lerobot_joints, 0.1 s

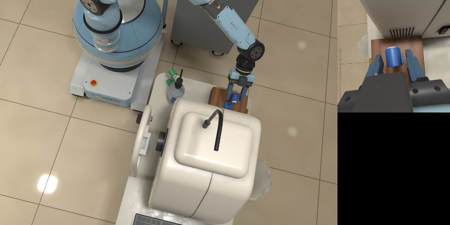R joints -69 36 12 97 -59 53 112, 444 676 154, 61 5 -79, 9 -100 0, 48. Camera 997 399 1355, -32 2 -95, -23 97 9
{"j1.pos": -69.1, "j2.pos": 35.9, "j3.pos": 11.7, "j4.pos": 96.8, "j5.pos": -58.6, "j6.pos": 52.5, "j7.pos": 112.2, "grip.pos": 51}

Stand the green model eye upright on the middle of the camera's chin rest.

{"j1.pos": -69.1, "j2.pos": 35.9, "j3.pos": 11.7, "j4.pos": 96.8, "j5.pos": -58.5, "j6.pos": 52.5, "j7.pos": 112.1, "grip.pos": 51}
